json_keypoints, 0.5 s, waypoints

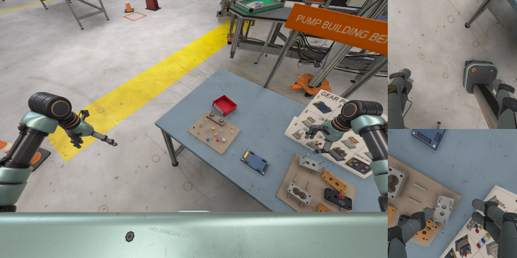R 443 -562 171, 0 0 -100, 99 -10 0, 63, tips 0 -41 145, 12 39 146, -12 39 146. L 415 417 228, 0 0 -100, 0 -100 0, 126, tips 0 75 145, 12 -74 147, -12 -74 147. Base. Head 0 56. Camera 124 -1 777, 55 0 -83, 0 -100 0
{"right": {"points": [443.4, -562.1, 291.2, 402.0, -557.9, 171.3, 484.2, -566.4, 171.1], "thumb": [0.0, -40.6, 145.2], "index": [11.5, 39.1, 146.5], "middle": [-11.5, 39.1, 146.5]}, "left": {"points": [415.8, 416.8, 348.1, 415.5, 343.6, 228.2, 415.5, 489.7, 228.0], "thumb": [0.0, 75.1, 145.4], "index": [11.5, -74.1, 146.5], "middle": [-11.5, -74.1, 146.5]}, "base": [0.0, 0.0, 0.000], "head": [-0.001, 0.981]}

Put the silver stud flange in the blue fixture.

{"right": {"points": [397.2, -630.3, 274.1, 359.0, -612.8, 154.4, 434.4, -647.0, 153.9], "thumb": [0.0, -40.8, 145.4], "index": [11.5, 39.5, 146.5], "middle": [-11.5, 39.5, 146.5]}, "left": {"points": [415.7, 417.2, 348.5, 415.6, 344.1, 228.6, 415.5, 490.2, 228.4]}, "base": [-0.1, -0.2, 0.000], "head": [0.002, 0.981]}
